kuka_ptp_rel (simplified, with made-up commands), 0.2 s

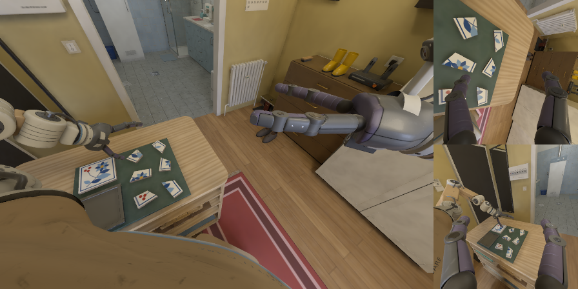R joints 65 32 -34 137 -49 -4 -155, 278 49 534, 10 99 -8, 97 -12 -20, 126, tips 0 -74 146, 0 74 147. L joints 35 119 -67 137 -16 -14 -87, 293 500 232, 63 -6 -78, 75 -22 62, 126, tips 0 75 146, 0 -74 147. Torso joints 600. Base. Camera 70 60 649, 61 23 -75, 38 -92 2

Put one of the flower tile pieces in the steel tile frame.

R: PTP_REL {A1 0.04, A2 0.02, A3 0.03, A4 -0.04, A5 0.00, A6 0.06, A7 0.03}
L: PTP_REL {A1 9.71, A2 -2.69, A3 -8.84, A4 0.36, A5 -8.67, A6 -0.39, A7 19.73}
